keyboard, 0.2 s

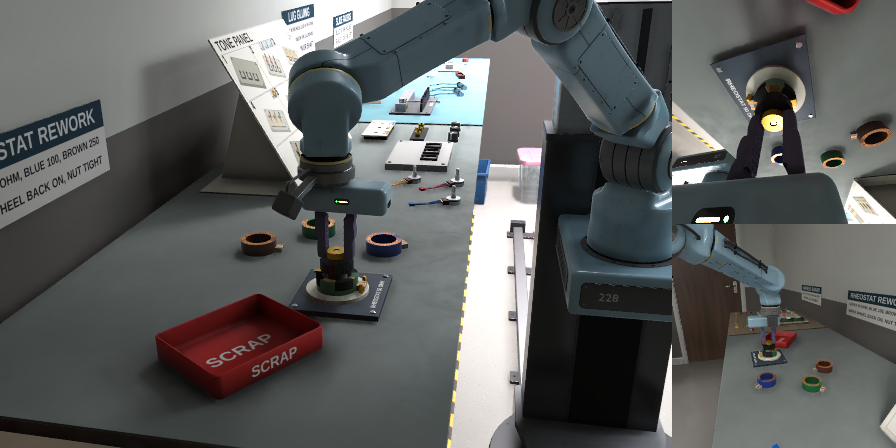R -17 337 809, -1 100 0, -96 -1 26, 22. Camera 405, -1 35 94, 100 2 0

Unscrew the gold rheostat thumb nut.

> s5 q24 x22
